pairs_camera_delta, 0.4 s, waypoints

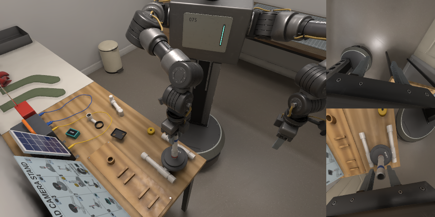R 47 111 739, 1 68 74, 66 -56 50, 36. L 450 123 749, 3 68 73, -59 60 -54, 60. Base. Camera 1587, -2 -68 -73

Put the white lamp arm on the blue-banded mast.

R: position x=-21 y=-57 z=-44 rotation rx=+0.6 ry=-0.8 rz=+0.7 | L: position x=+0 y=+0 z=+0 | base forward=+0 left=+0 turn_left=+0.0
